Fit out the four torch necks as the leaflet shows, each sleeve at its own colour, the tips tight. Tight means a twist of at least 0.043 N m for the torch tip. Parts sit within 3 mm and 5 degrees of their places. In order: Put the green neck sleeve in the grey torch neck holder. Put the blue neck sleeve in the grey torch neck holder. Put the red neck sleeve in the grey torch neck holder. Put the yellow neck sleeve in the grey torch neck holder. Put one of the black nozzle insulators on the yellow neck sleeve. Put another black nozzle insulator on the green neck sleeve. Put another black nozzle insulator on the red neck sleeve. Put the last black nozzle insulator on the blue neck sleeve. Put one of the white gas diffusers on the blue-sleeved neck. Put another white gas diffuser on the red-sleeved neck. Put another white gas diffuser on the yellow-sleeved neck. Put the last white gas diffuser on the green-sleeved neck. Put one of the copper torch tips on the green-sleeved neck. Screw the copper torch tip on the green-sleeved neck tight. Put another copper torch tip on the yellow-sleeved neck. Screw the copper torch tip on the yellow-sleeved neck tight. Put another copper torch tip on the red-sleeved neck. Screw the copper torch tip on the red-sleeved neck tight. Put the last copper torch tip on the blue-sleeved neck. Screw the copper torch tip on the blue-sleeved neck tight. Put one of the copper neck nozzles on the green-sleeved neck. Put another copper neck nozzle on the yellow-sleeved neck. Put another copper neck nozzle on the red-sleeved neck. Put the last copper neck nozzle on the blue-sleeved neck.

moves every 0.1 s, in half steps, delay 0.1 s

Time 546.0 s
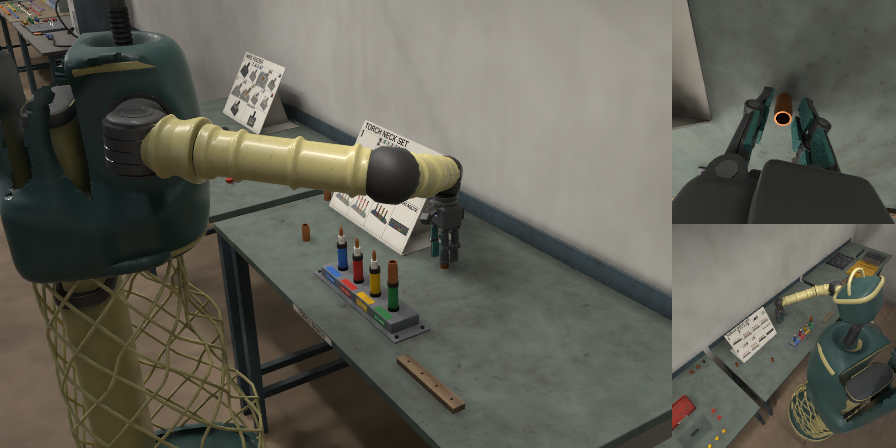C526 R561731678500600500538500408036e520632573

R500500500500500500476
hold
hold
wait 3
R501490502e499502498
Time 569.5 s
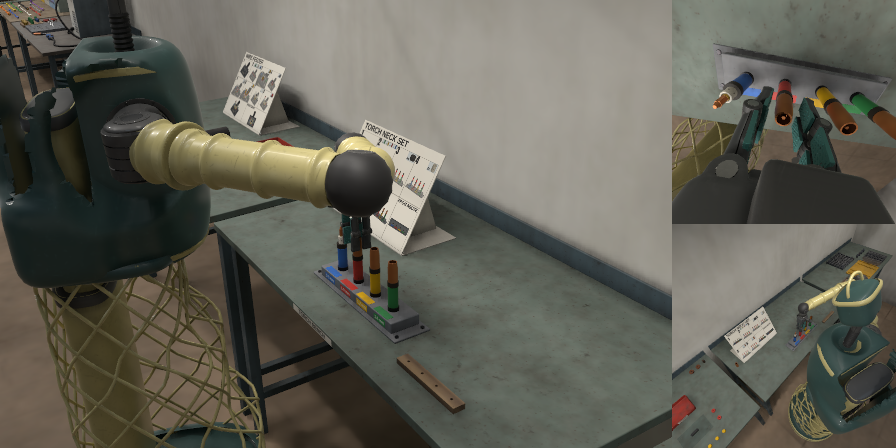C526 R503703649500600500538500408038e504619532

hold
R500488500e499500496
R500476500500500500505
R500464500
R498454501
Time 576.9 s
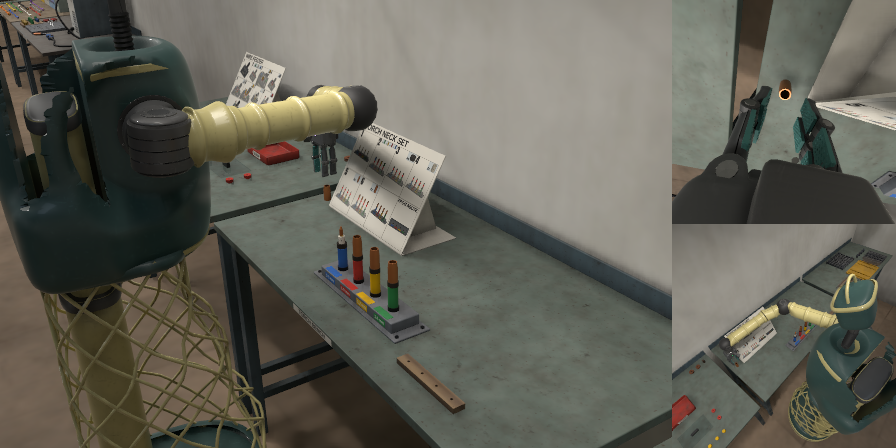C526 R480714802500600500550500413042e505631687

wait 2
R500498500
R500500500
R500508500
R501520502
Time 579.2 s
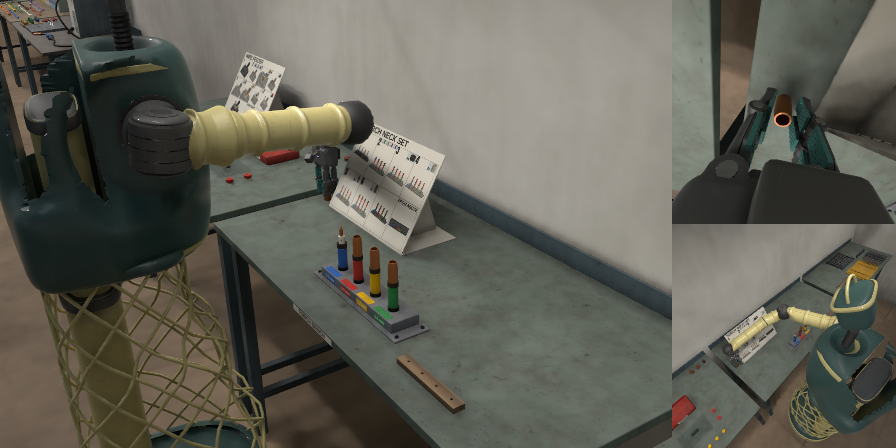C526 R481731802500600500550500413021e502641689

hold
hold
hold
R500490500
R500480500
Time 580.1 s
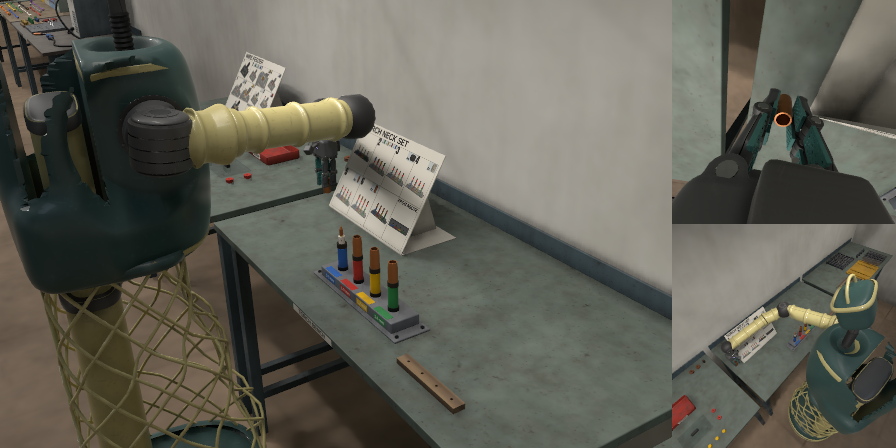C526 R481723802500600500549500413021e504637688

R501422502500502500500
R500416500
R499412498500502500500
R500410494
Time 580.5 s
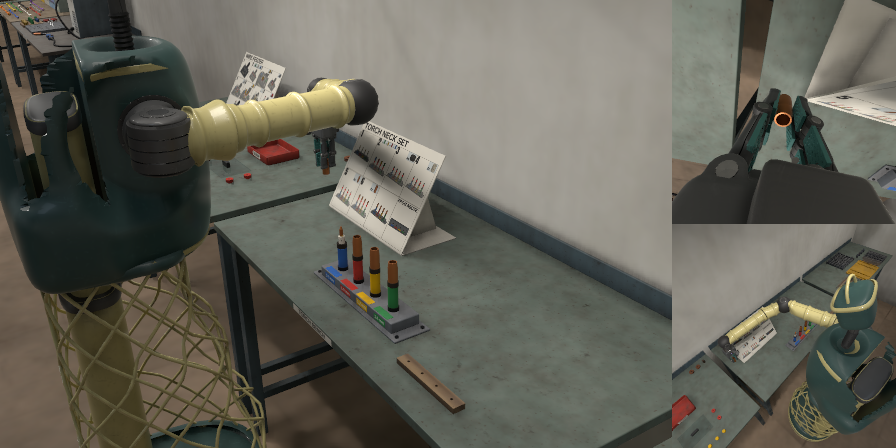C526 R481706802500600500548500412021e506628687

R501414485e515458482
R502420470498502501500
R505436449
R507454431500502500500
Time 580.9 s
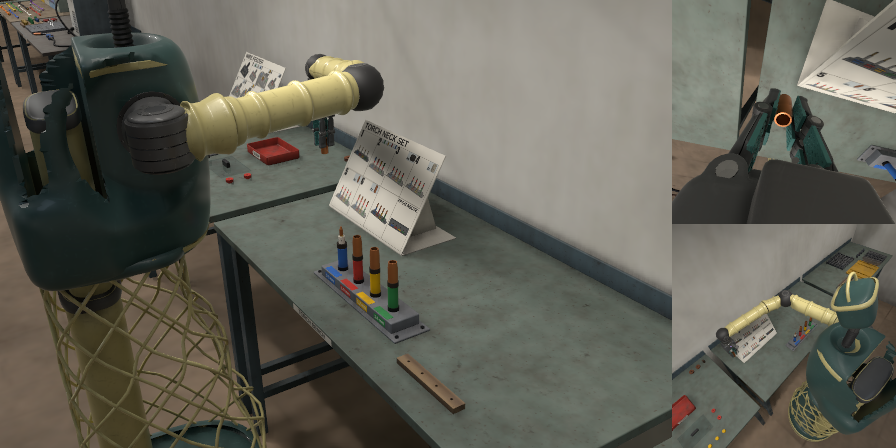C526 R481687797500600500547500412021e509617682

R506472419
R506488412499502503500
R505498411
R506500412498502501500
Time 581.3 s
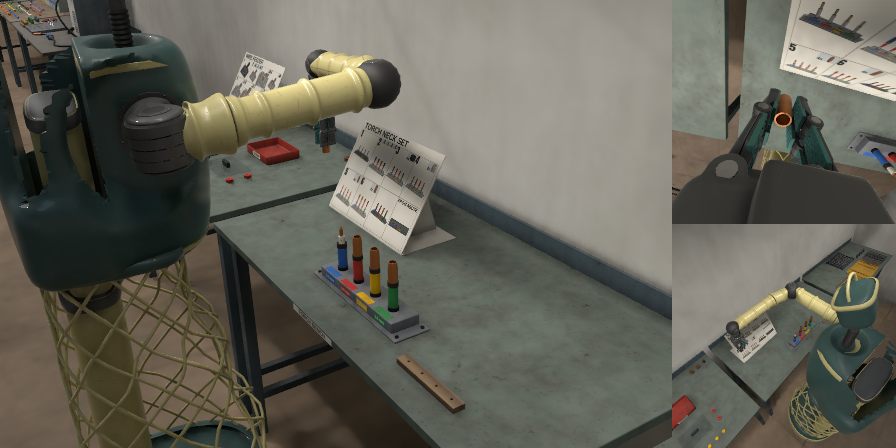C526 R483682779500600501546501411021e518611667

R506500412e532500424
R505500411
R507502410498502501500
R508500412
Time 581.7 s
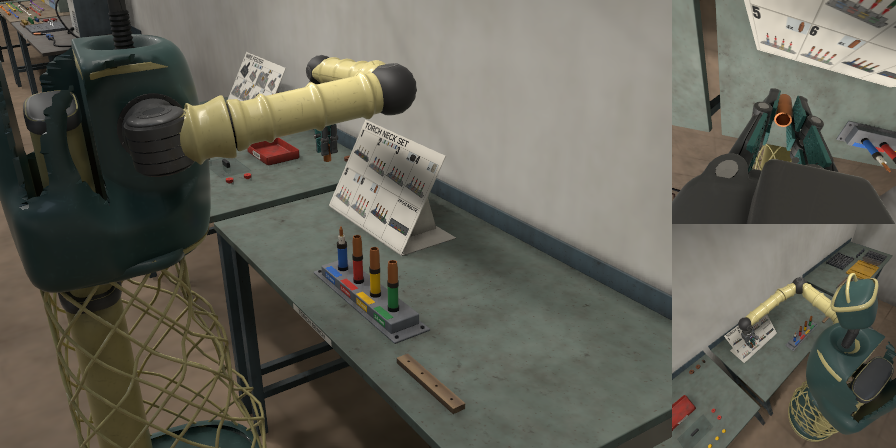C526 R484682760501600501545500411021e526611650

R508500412498502501500
R508500412e518500416
R507502410498502501500
R506502408
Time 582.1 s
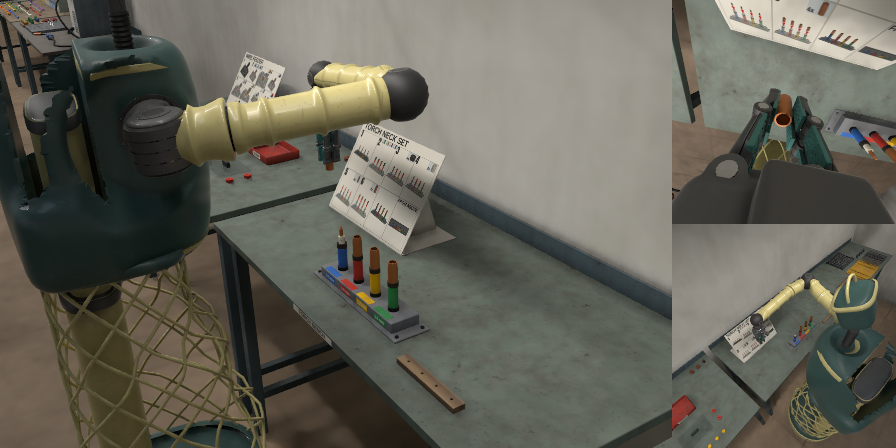C526 R486682740501600501544500410021e530609632

R507500410499502503500
R506502412e506502412
R508502412498502501500
R508502412e500502413
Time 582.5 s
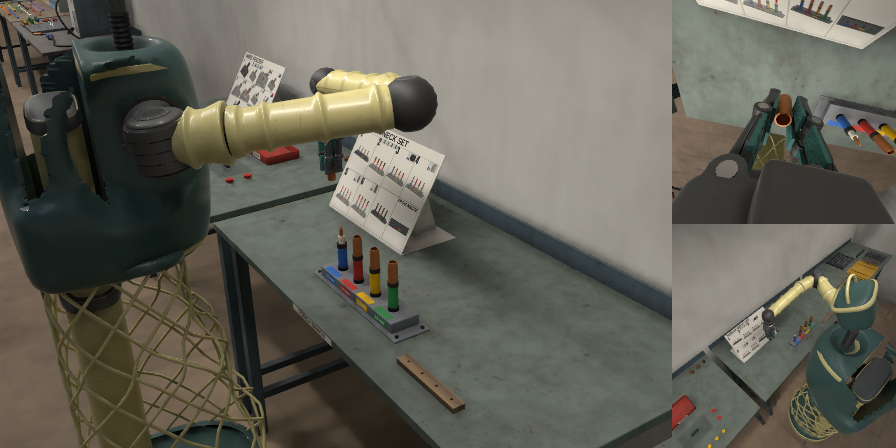C526 R488682720500600501543501410021e533609612

R506500412498502501500
R507500410
R509500409498502501500e487502402
R509500409
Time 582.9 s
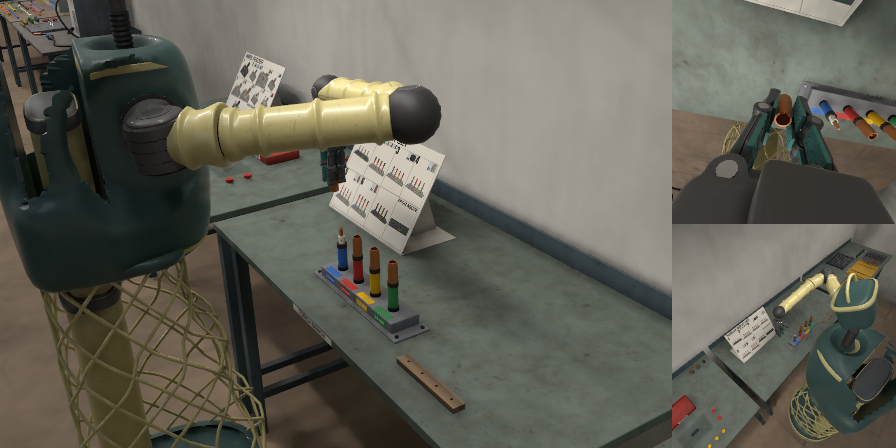C526 R490682700500600501541501409021e532608591

R507500410498502501500
R506498412e475504403
R505500417
R508502423498502501500
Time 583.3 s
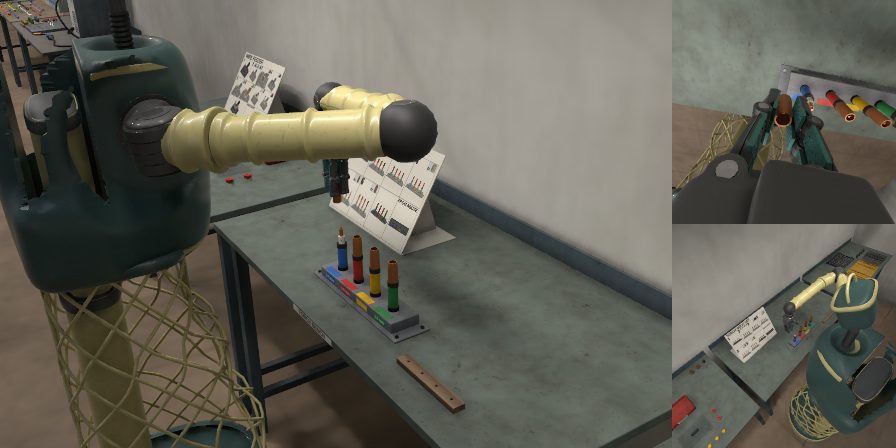C526 R491682681500600501540501408021e527609569

R505512434
R503524450
R502532471e487524471
R502536489
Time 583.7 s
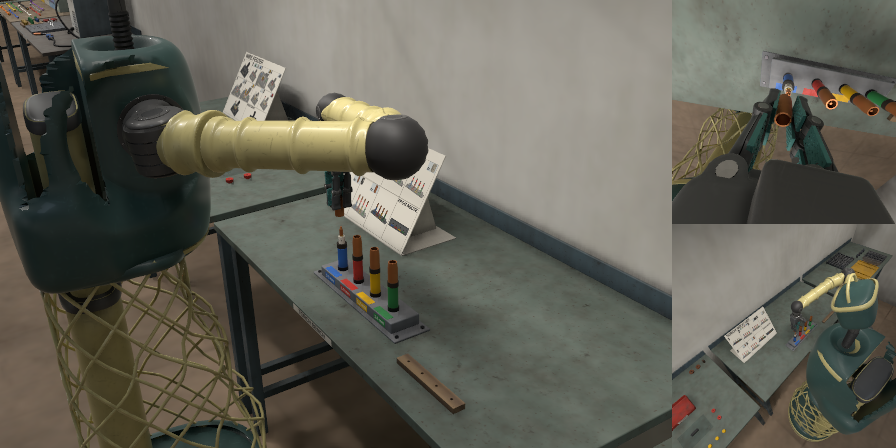C526 R493685667500600500539500408021e521610552

R499532498
R498526501500502500500
R498522501
R500516500
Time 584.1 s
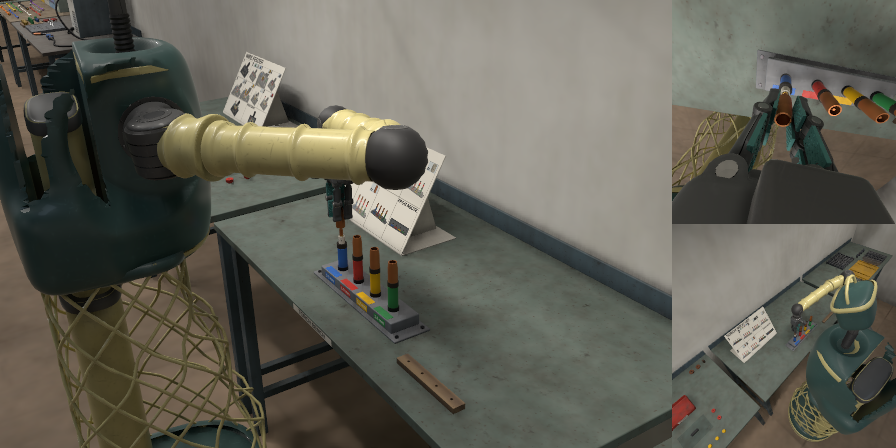C526 R493693666499600500539500408021e521615551

R500512500
R498510501
R498506501
hold
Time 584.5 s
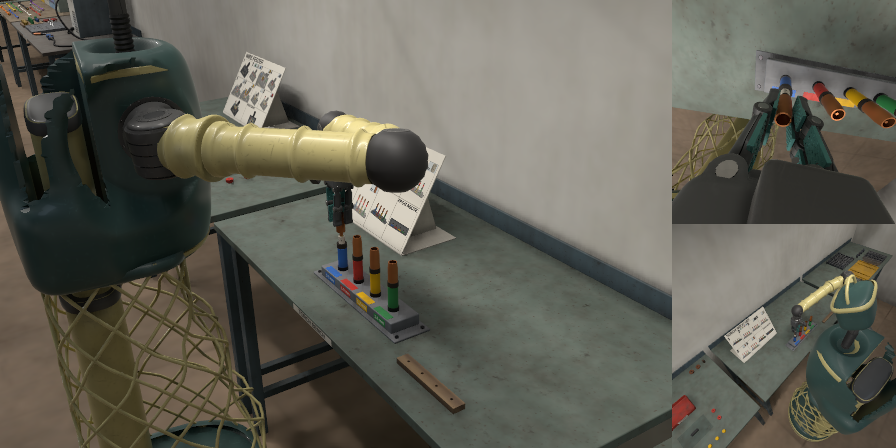C526 R493695666499600500539500408021e521616552

hold
R500502500
R501504502
hold
hold
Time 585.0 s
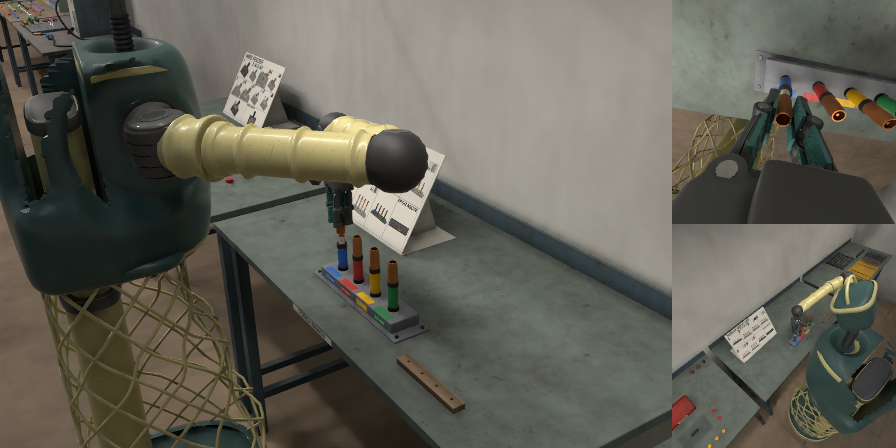C526 R493696666499600500539500408021e521617552

R498500501
hold
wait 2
R500500500
R502502499
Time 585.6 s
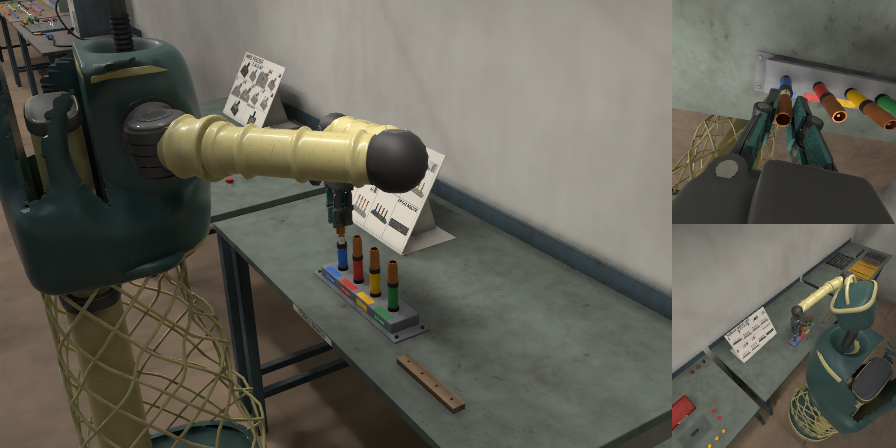C526 R493696666499600500539500408021e521617552

R502504499
R500506500
R498506501
R499504503
